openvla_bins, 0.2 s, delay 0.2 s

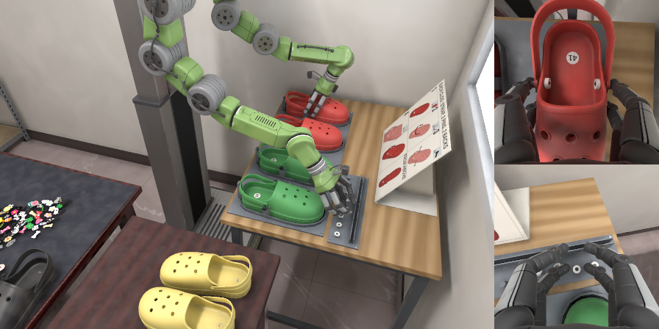R 304 130 1111, 60 76 23, -49 58 -65, 22, tips 18 -19 147, 18 19 147, -18 19 146, -18 -19 146. L 287 -260 1578, -32 60 73, 34 -64 69, 113, tips 18 58 150, 18 -71 147, -18 -62 149, -18 48 152. Base. Camera 898, -3 -75 -66

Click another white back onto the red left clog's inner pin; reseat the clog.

128 128 128 128 128 128 44 128 128 128 128 128 128 128 128 128 128 128 128 128 128 128 128 128 128 253 128 136 127 128 124 125 128 122 126 128 139 126 128 128 128
